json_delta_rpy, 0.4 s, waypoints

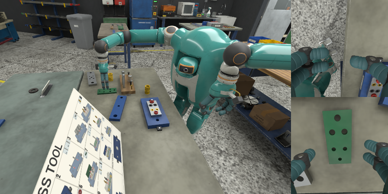R 522 -301 65, 0 -1 -100, 43 90 -1, 79, tips 0 -49 146, 12 48 147, -12 47 147. L 347 330 176, 0 -1 -100, 89 -45 0, 30, tips 0 24 130, 12 -23 131, -12 -23 131. Base. Camera 834 517 553, -51 -65 -57, -80 60 3

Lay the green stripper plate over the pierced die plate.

{"right": {"position": {"x": -1.0, "y": 0.2, "z": -17.7}, "grip": 0.55, "thumb": {"thumb_x": 0.0, "thumb_y": 5.0, "thumb_z": 0.0}, "index": {"index_x": 0.0, "index_y": -5.0, "index_z": 0.0}, "middle": {"middle_x": 0.0, "middle_y": -5.0, "middle_z": 0.0}}, "left": {"position": {"x": 0.3, "y": -0.2, "z": -0.1}, "rotation": {"roll": -0.2, "pitch": 0.4, "yaw": 0.1}, "thumb": {"thumb_x": 0.0, "thumb_y": 0.5, "thumb_z": -0.1}, "index": {"index_x": 0.0, "index_y": -0.4, "index_z": 0.1}, "middle": {"middle_x": 0.0, "middle_y": -0.6, "middle_z": -0.1}}, "base": {"forward": 0.0, "left": 0.1, "turn_left": 0.0}}
